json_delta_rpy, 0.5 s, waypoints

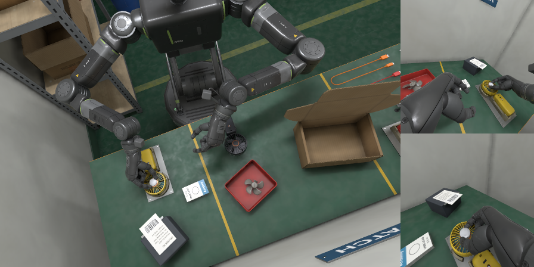R 641 -248 64, 46 47 -75, 70 -71 -1, 12, tips 15 28 124, 15 65 125, 6 45 63, -11 43 56, -22 42 50. L 556 -57 144, -2 -76 -65, -100 2 0, 21, tips 15 -22 124, 16 -72 126, 6 -44 74, -10 -40 66, -21 -39 59. Base. Camera 832 7 998, -34 -4 -94, 19 98 -11

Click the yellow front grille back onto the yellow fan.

{"right": {"position": {"x": -0.1, "y": -0.2, "z": 1.7}, "rotation": {"roll": 0.0, "pitch": -0.1, "yaw": 0.1}, "grip": 0.19, "thumb": {"thumb_x": 0.1, "thumb_y": -3.9, "thumb_z": 0.3}, "index": {"index_x": 0.0, "index_y": 3.7, "index_z": 0.2}, "middle": {"middle_x": 0.0, "middle_y": 0.1, "middle_z": 0.0}, "ring": {"ring_x": -0.2, "ring_y": 0.2, "ring_z": -0.1}, "little": {"little_x": 0.6, "little_y": -0.5, "little_z": 0.2}}, "left": {"position": {"x": -0.3, "y": 0.3, "z": -1.0}, "thumb": {"thumb_x": 0.1, "thumb_y": 0.3, "thumb_z": 0.0}, "index": {"index_x": -0.1, "index_y": 0.1, "index_z": 0.0}, "middle": {"middle_x": -0.1, "middle_y": -0.1, "middle_z": 0.1}, "ring": {"ring_x": -0.1, "ring_y": 0.1, "ring_z": 0.0}, "little": {"little_x": 0.4, "little_y": -0.1, "little_z": 0.0}}, "base": {"forward": -0.1, "left": 0.0, "turn_left": 0.0}}
